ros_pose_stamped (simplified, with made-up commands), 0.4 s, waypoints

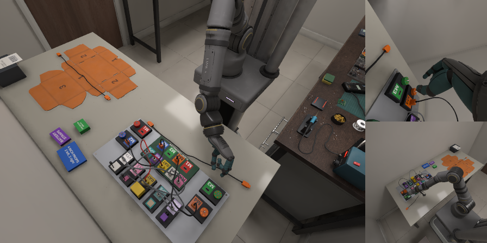R 486 268 114, 49 22 -84, 11 94 31, 12, tips 13 22 104, 13 57 106, 6 36 60. Base. Camera 748 312 696, -45 -36 -82, -67 74 5
pose: {position: {x: 0.4855, y: 0.2677, z: 0.1144}, orientation: {x: 0.095, y: 0.955, z: 0.139, w: 0.243}}
gripper: {position: 0.0118}
thumb: {thumb_x: 0.0130, thumb_y: 0.0223, thumb_z: 0.1042}
index: {index_x: 0.0128, index_y: 0.0572, index_z: 0.1056}
middle: {middle_x: 0.0056, middle_y: 0.0361, middle_z: 0.0601}
base: {forward: 0.0000, left: 0.0000, turn_left: 0.000}

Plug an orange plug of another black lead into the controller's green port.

pose: {position: {x: 0.4558, y: 0.2789, z: 0.1210}, orientation: {x: 0.267, y: 0.944, z: 0.181, w: 0.064}}
gripper: {position: 0.0120}
thumb: {thumb_x: 0.0135, thumb_y: 0.0220, thumb_z: 0.1049}
index: {index_x: 0.0127, index_y: 0.0569, index_z: 0.1056}
middle: {middle_x: 0.0057, middle_y: 0.0360, middle_z: 0.0621}
base: {forward: 0.0000, left: 0.0002, turn_left: 0.000}
